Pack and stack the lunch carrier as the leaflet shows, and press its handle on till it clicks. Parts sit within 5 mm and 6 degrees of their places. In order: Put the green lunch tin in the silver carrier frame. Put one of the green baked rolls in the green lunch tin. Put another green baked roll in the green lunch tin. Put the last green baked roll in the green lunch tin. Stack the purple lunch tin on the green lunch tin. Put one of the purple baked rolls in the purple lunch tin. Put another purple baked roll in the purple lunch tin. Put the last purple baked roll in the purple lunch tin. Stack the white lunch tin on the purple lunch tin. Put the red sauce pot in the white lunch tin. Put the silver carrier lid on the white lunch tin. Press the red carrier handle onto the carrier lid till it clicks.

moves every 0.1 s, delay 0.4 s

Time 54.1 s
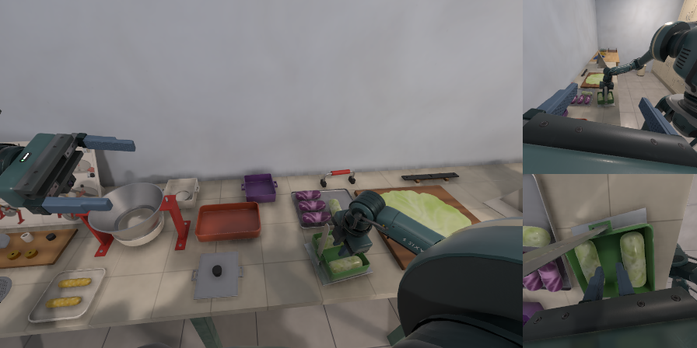C538 R559641343497599513526514404022e608588278 L445553318598516512509522403110e391581246 E475538

R506470523500480497500
R506471523500480497500
R505475523500481497500
R505482523500481497500
R505490523500481497525
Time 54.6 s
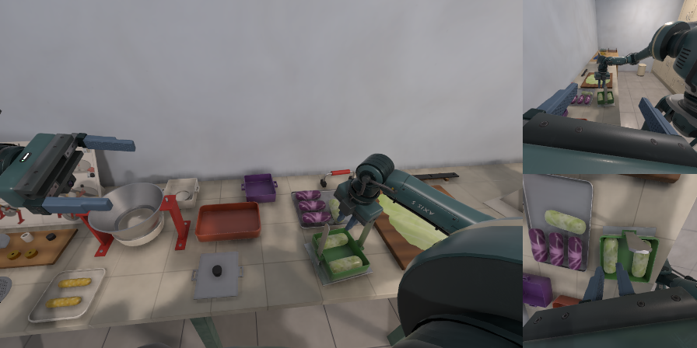C538 R561623353497599513554512417022e610577289 L445553318598516512509522403110e391581246 E475538

R506500523500480497500
R506508523501480497500
R506517523501480497500
R505524523501481497500
R505530522500481497500
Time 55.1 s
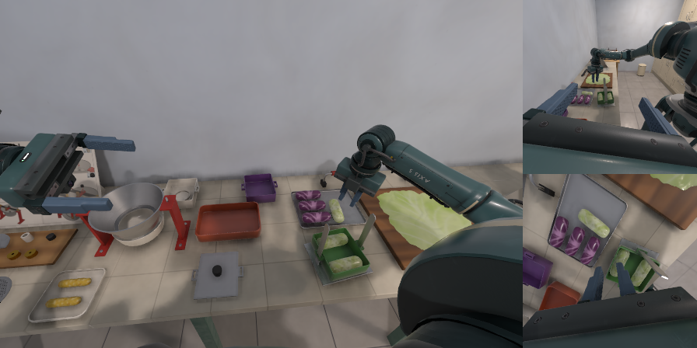C538 R563614364498599512578508438029e608572297 L445553318598516512509522403110e391581246 E475538

R505532522501480497500
R506534523501480497500
R505533522501481497500
R504527519501485498500
R503520514501489498500
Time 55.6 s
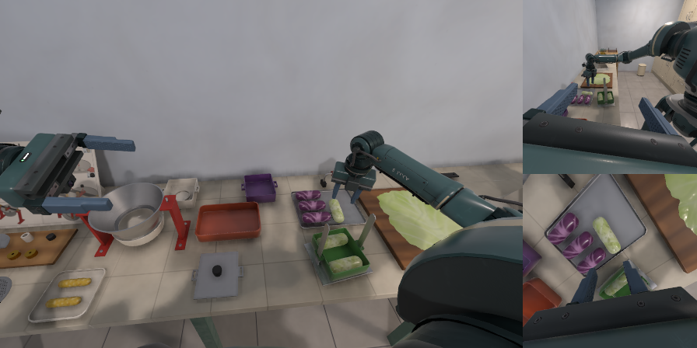C538 R567627377500599512596503472047e601576303 L445553318598516512509522403110e391581246 E475538

R502510507500494499500
R500504502
hold
R500500500501500500500
hold
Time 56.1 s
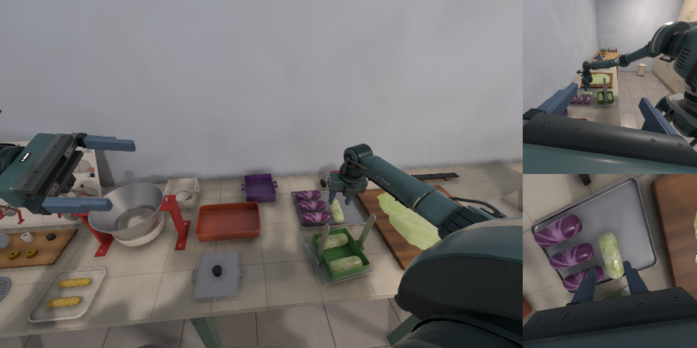C538 R568640385500599512600500496047e594580308 L445553318598516512509522403110e391581246 E475538

hold
R502509499500499500500
R504519499500498500500
R504525499
R502524501
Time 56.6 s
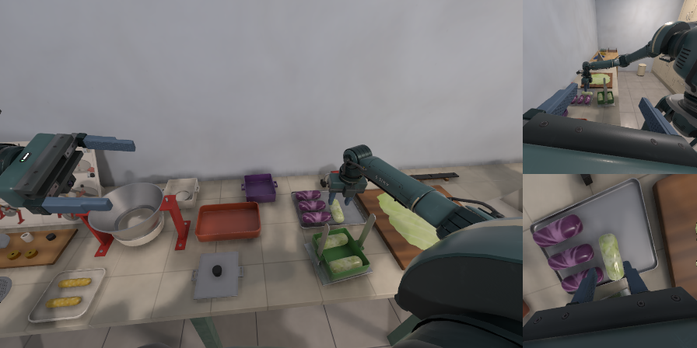C538 R568640385500599512600500497047e594580308 L445553318598516512509522403110e391581246 E475538

R500521501
R500517502
R500510501
hold
hold
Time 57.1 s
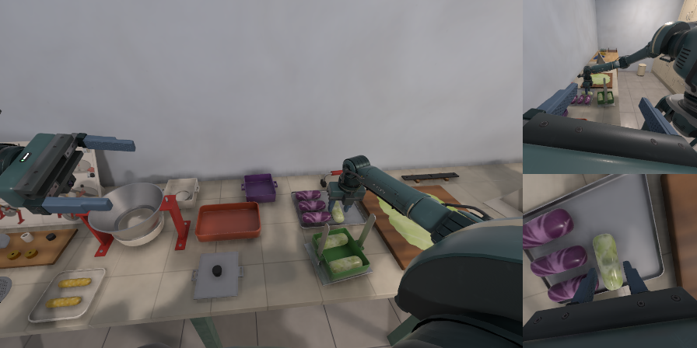C538 R570651385500599512600500498047e591583307 L445553318598516512509522403110e391581246 E475538

R500500500500500500497
hold
R500500500500500500497
hold
R500500500500500500497
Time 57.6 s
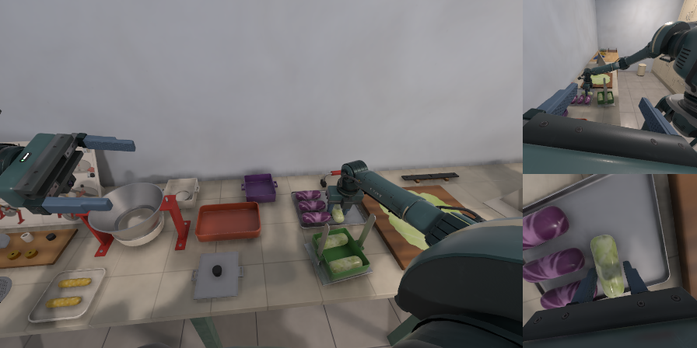C538 R570653385500599512600500499044e590584308 L445553318598516512509522403110e391581246 E475538

hold
hold
hold
R500500500500500500497
R500500500500500500496
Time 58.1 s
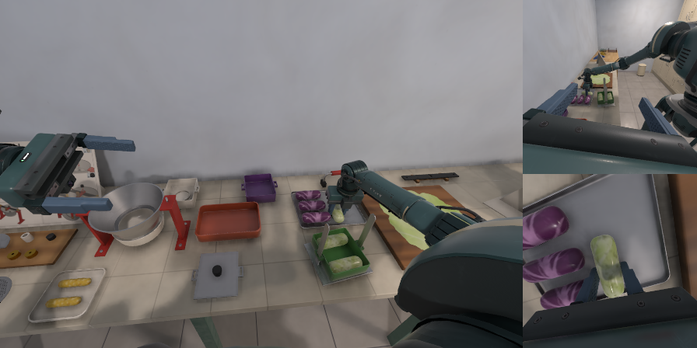C538 R570653385500599512600500499038e590584308 L445553318598516512509522403110e391581246 E475538

hold
hold
R500486500
R499471499500501500500
R497459497500504500500e512490497
R494458493500509501500
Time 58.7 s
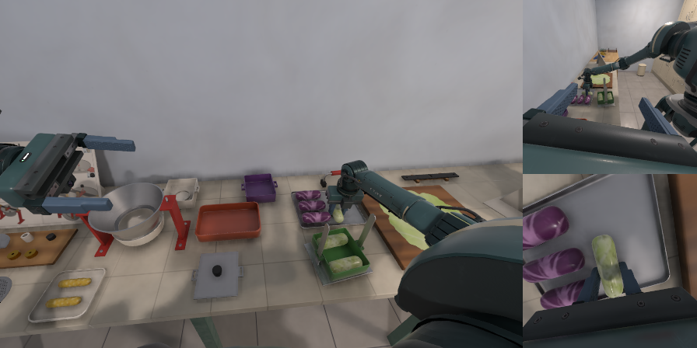C538 R570653385500599512600500499035e590584308 L445553318598516512509522403110e391581246 E475538

R491465489501514501500
R488473485501518502500
R487479484501519502500
R487479484501520502500
R487480484501520502500
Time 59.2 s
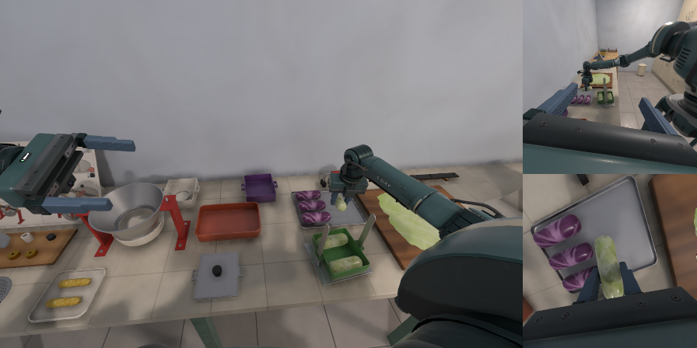C538 R568636383501599513599501487034e596579306 L445553318598516512509522403110e391581246 E475538

R487480484501520502500
R488481484501520502500
R488482484501520502500
R489485482501520502500
R491490480501520502500e501506494
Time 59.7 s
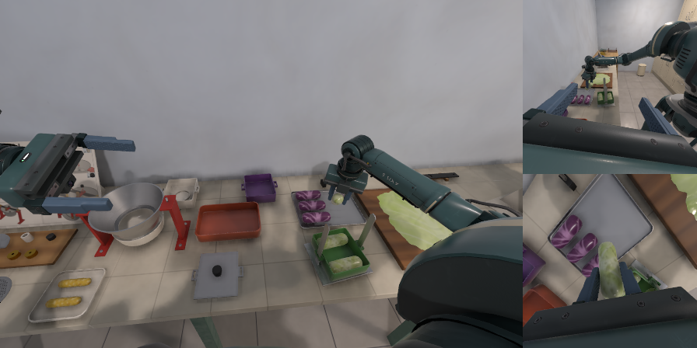C538 R561625374502599515588505453035e600578303 L445553318598516512509522403110e391581246 E475538

R493497477501520502500
R495504474501520502500
R499514471501520501500
R502522468501520502500
R504529465501520502500
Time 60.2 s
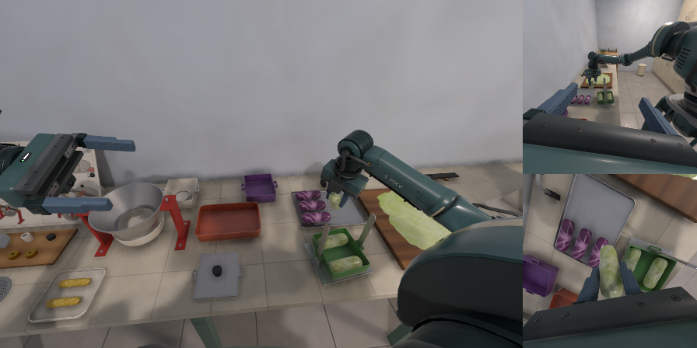C538 R556618366504599516568509428034e601579301 L445553318598516512509522403110e391581246 E475538

R505532464501519502500e508513467
R504528469501516501500
R503520477500512501500
R502511488
R501504496500502500500
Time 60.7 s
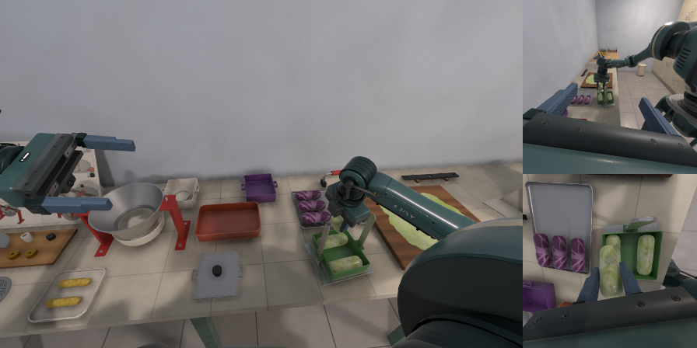C538 R556628349507598517538513408034e605583290 L445553318598516512509522403110e391581246 E475538

hold
hold
R502511501
R504521501
R504523500
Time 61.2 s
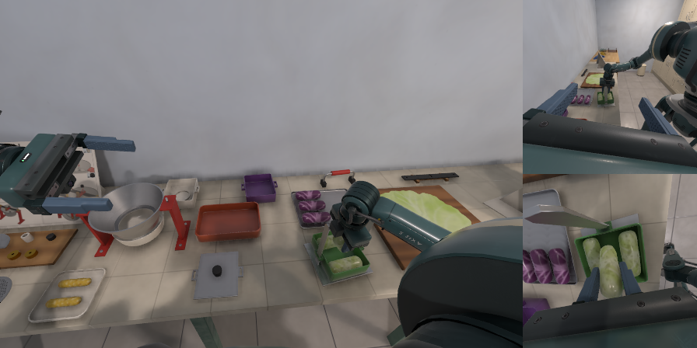C538 R558636341509598516524514404034e607587281 L445553318598516512509522403110e391581246 E475538

R502518500500500500506
R500511500
hold
hold
hold
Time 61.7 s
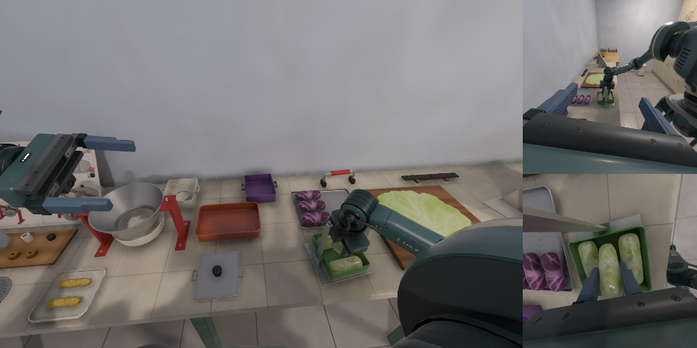C538 R559643342509598516524514404035e607589279 L445553318598516512509522403110e391582246 E475538

hold
R499500501500500500497
R498501503
R497502504500500500497
R498503503
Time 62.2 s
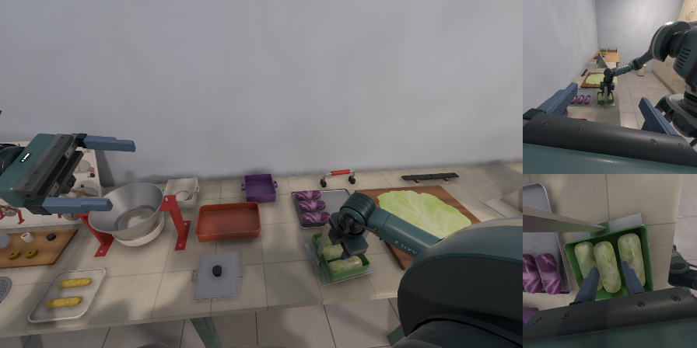C538 R559645342509598516524514404040e606590279 L445553318598516512509522403110e391581246 E475538

R498504502500500500497
R499504502
R499504501
R500504500
R500504500
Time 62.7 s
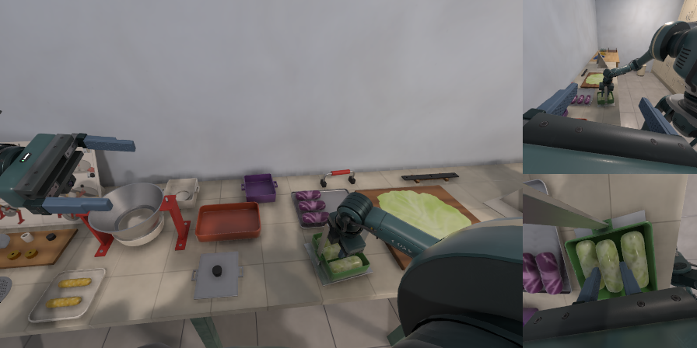C538 R558646343509598516524513404031e605590280 L445553318598516512509522403110e391581246 E475538

R500504500
R500500500
hold
R500499500500500500503
hold
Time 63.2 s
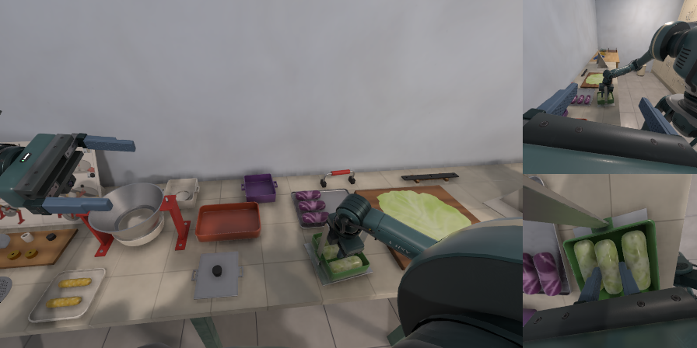C538 R558648344509598516524514404032e604591280 L445553318598516512509522403110e391581246 E475538

hold
R500500501500500500497
R500501501
R501502501
R500503501501501500500
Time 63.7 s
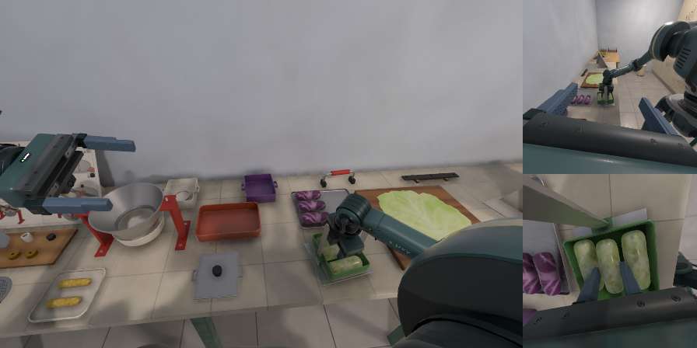C538 R558647343509598516524513404035e604591280 L445553318598516512509522403110e391581246 E475538

R500503500
R500500500500500500500
hold
hold
R500500501500500500503
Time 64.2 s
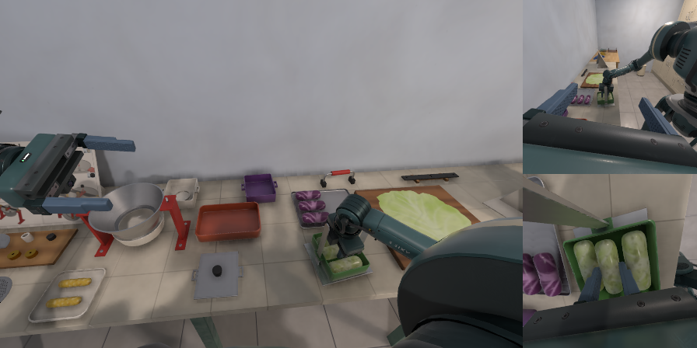C538 R558648344509598516524514404032e604591280 L445553318598516512509522403110e391582246 E475538

hold
R500500501
R500500500500500500497
R500501500
R501501500501500500503
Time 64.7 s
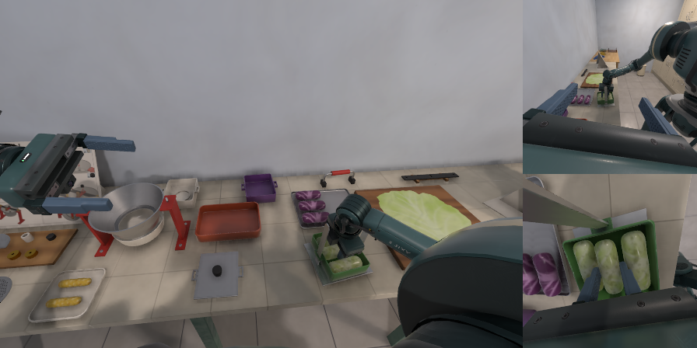C538 R558647343509598516524513404035e604591280 L445553318598516512509522403110e391582246 E475538

R501502500501500501497
R501501501501500501497
R500501500500500500500
R500501500500500499497
hold
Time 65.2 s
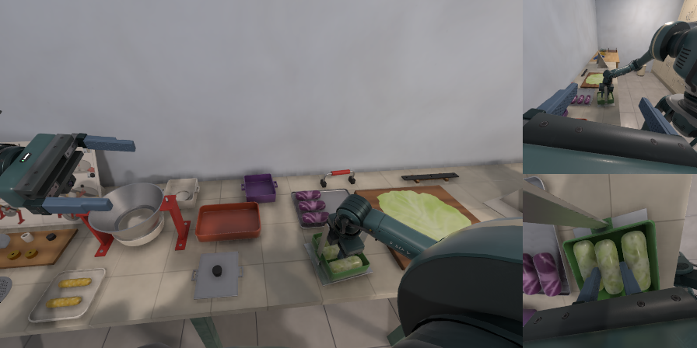C538 R558648343508598517524514404034e604591279 L445553318598516512509522403110e391581246 E475538

R500501500500500500496
hold
hold
hold
R500501500500500500496
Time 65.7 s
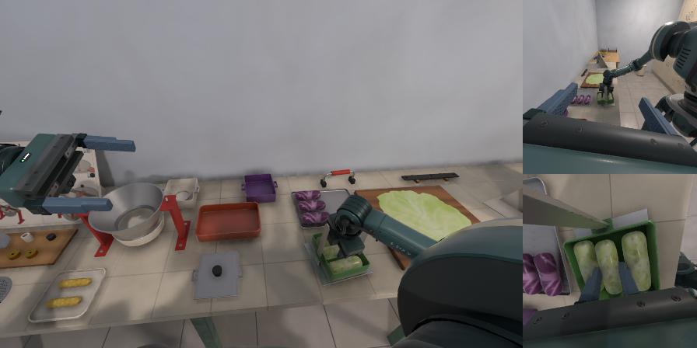C538 R558648343509598517524515404030e605591279 L445553318598516512509522403110e391581246 E475538

R500501500500500500509
R500501500500500500497
R500501500500500500509
hold
hold
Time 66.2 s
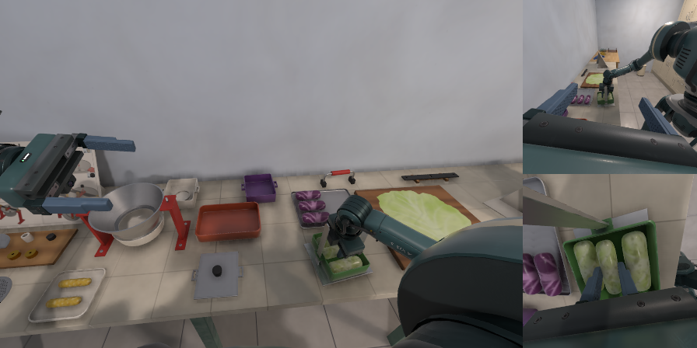C538 R558648343508598517524515404028e605591279 L445553318598516512509522403110e391581246 E475538

hold
R501500499
R503500498
R504500498
R504500498
hold
